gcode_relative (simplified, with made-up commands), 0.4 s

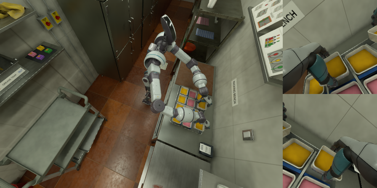R 746 -544 117, 1 -1 -100, 100 -2 1, 97, tips 21 0 154, 30 117 155, 5 117 155. L 749 -266 118, 2 1 -100, -100 2 -2, 98, tips 21 0 154, 30 -118 155, 6 -119 155. Base. Camera 157 -1013 1288, -15 44 -89, 93 37 3

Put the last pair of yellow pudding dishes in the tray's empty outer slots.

T1 G91 G1 X4.6 Y0.9 Z-35.0 A-1.6 B-2.7 C-0.3 S82.2
T2 G91 G1 X7.6 Y4.1 Z-35.0 A-0.7 B-4.8 C0.0 S83.0
